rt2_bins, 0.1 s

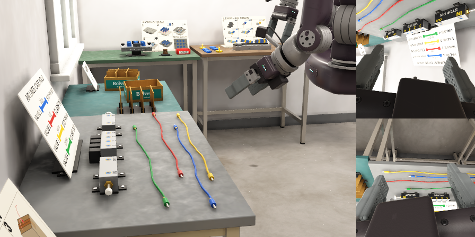R 222 -371 338, 29 13 -95, -52 85 -4, 94. L 344 301 278, 69 -37 -62, 54 84 10, 94. Base. Camera 340 1441 532, 14 -95 -28, -99 -14 -1

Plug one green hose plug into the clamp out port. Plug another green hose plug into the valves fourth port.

0 129 127 128 128 128 128 0 129 127 128 128 128 128 0 140 119 133
